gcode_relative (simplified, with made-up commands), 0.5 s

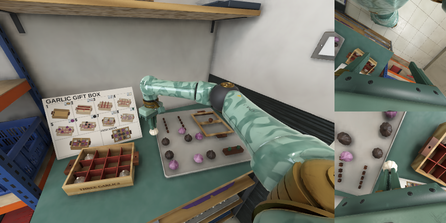R 590 -329 135, -1 -1 -100, -16 99 -1, 7. L 311 155 417, 0 0 -100, 0 100 0, 110. Base. Head -40 32. Camera 160 -58 534, 65 -55 -53, -65 -76 0

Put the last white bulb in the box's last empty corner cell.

T1 G91 G1 X20.4 Y113.3 Z-12.6 A0.1 B-0.1 C3.5 S0.0
